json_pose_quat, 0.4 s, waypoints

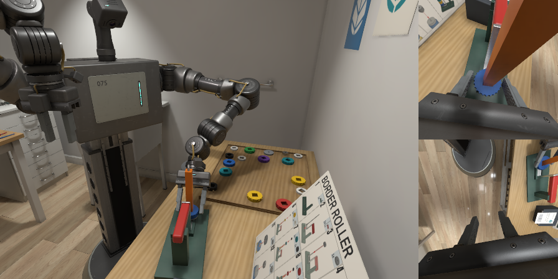R 360 -260 1153, 0 0 -100, 74 67 0, 45. L 521 8 877, 46 -57 -68, -78 -63 0, 65. Camera 992 -359 1377, -66 63 -40, 69 73 1
{"right": {"position": [0.360, -0.260, 1.153], "rotation": [0.001, -0.403, -0.915, 0.000], "gripper": 0.045}, "left": {"position": [0.521, 0.008, 0.877], "rotation": [0.173, 0.828, -0.395, 0.359], "gripper": 0.065}}

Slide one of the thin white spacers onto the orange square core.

{"right": {"position": [0.359, -0.260, 1.152], "rotation": [0.004, -0.404, -0.915, 0.000]}, "left": {"position": [0.499, 0.043, 0.887], "rotation": [0.170, 0.828, -0.396, 0.359]}}
